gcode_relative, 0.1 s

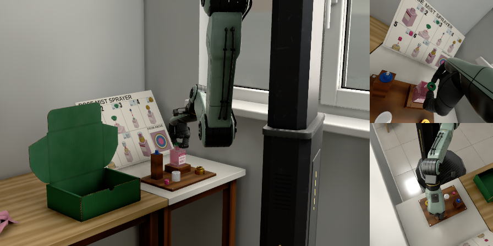R 404 -467 110, 5 -5 -100, 77 -64 7, 13, tips 22 33 129, 23 78 131, 8 53 81, -13 50 72. Camera -366 1412 669, 36 -91 -22, -93 -37 1

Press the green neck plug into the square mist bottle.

G91 G1 X0.1 Y-0.2 Z4.2 A0.0 B0.0 C0.0 S19.0
M100 (middle) 0.0 0.0 1.8
M100 (ring) 0.0 -0.5 1.8
